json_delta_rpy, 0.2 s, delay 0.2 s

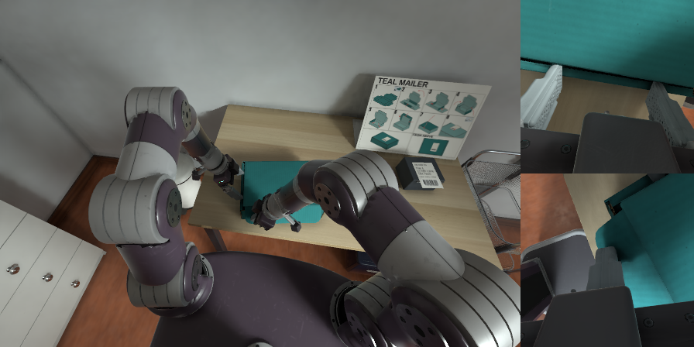R 301 76 811, 7 42 -91, 99 -16 0, 0. L 416 159 825, 7 -41 -91, -98 -18 0, 93. Base. Camera 8 12 1539, 55 9 -83, 17 -99 0

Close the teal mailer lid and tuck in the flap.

{"right": {"position": {"x": 3.5, "y": 0.5, "z": 13.2}}, "left": {"grip": 1.00}}
